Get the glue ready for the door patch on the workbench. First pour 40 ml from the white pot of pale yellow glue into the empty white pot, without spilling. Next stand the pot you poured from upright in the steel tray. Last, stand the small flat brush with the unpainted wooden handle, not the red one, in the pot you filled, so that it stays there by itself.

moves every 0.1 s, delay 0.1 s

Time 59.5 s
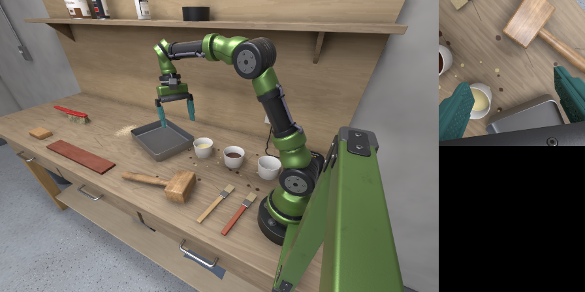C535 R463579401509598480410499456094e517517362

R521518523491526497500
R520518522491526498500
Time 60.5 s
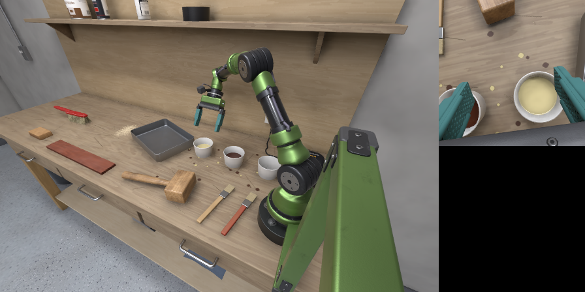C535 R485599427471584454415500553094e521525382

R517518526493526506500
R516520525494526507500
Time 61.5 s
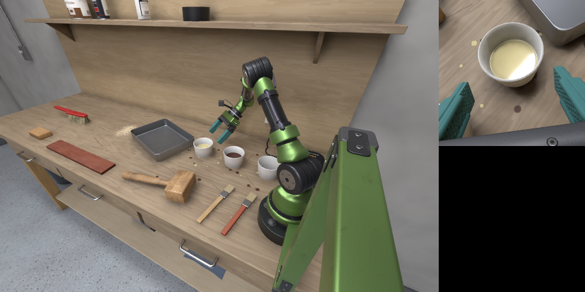C535 R492619441435571473461500592094e526533393

hold
R497503498
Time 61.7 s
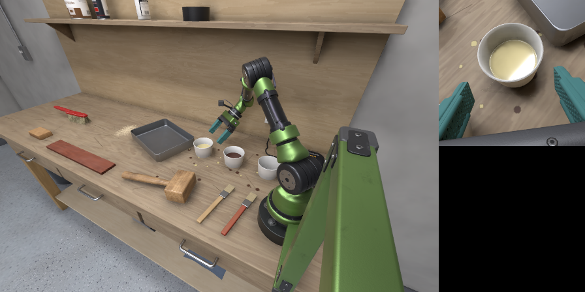C535 R492619441435571472461500592094e526533394

R491508497
R486513495
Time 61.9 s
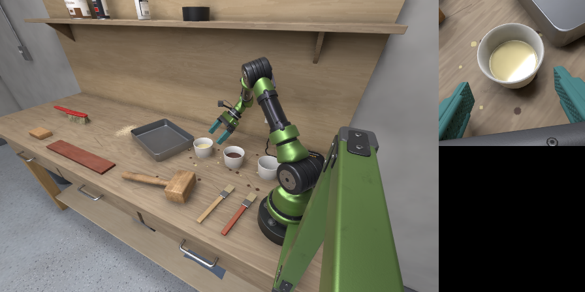C535 R491620440435571473461500592094e525533394

R483517494
R482518493
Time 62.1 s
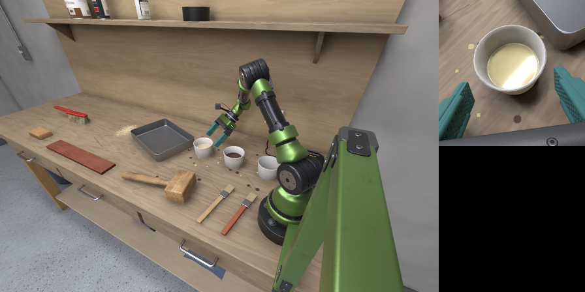C535 R487623439435571472461500592094e523534394

R484517493
R486514494
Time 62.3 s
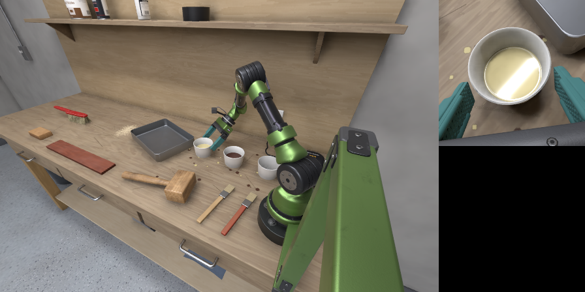C535 R484626438435571472461500592094e521536394

R489512496
R493508497
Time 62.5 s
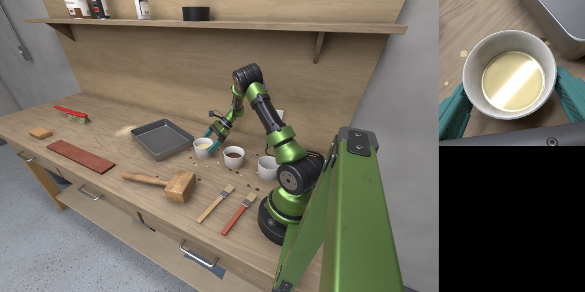C535 R480630436435571472461500592094e519537394

R497503499
hold
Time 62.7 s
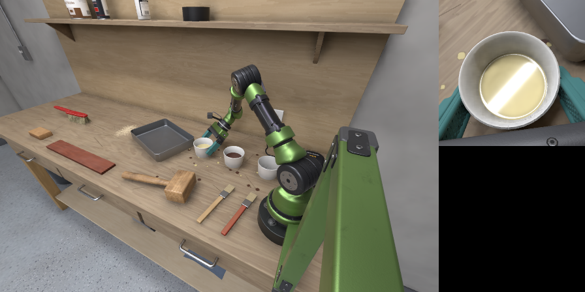C535 R479632436435571472461500592094e518538395

R500500500
R500500500500500500497
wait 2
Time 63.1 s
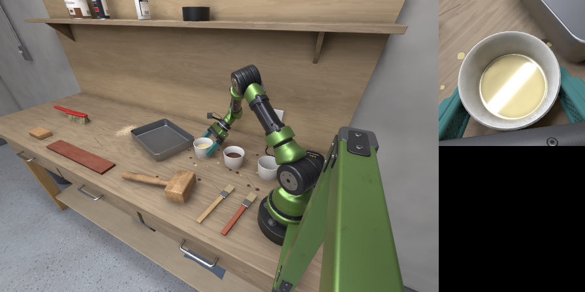C535 R479632436435571472461500592094e518539395

R500500500500500500497
hold
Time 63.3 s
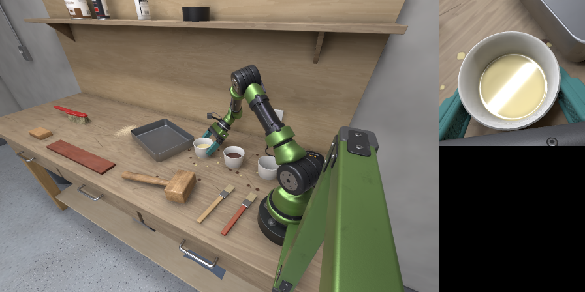C535 R479632436435571472461500592091e518539395

R500500500500500500497
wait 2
R500490500
R500479500
R500464500
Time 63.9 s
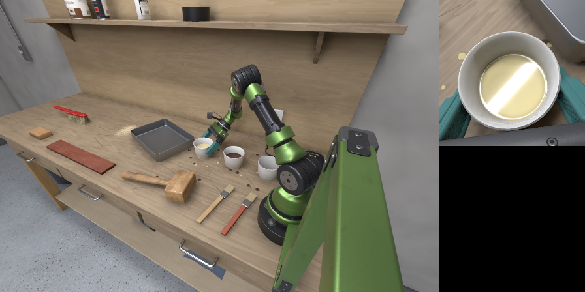C535 R479630436435571472461500592091e518538394

R502454499500499500500
R510460496501494499500
